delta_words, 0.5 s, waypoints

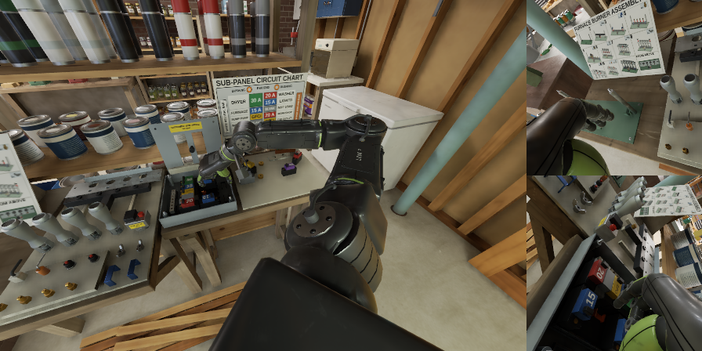R -165 410 449, -8 95 29, -98 -3 -20, 51, tips 15 0 125, 15 88 125, 6 43 74, -10 40 66, -22 39 59. L -550 210 60, 0 100 0, 88 0 -48, 96, tips 15 12 123, 21 -106 124, 4 -106 125, -13 -107 122, -28 -104 102. Base. Head -61 40. Camera 1356, 0 64 77, 100 0 0

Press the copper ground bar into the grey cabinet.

R right 83 down 1 away 91 tipnear 5 cw 24 tipleft 4 close 30t500521500i500480500m500500500r500501499l500501500 L right 0 B500500500
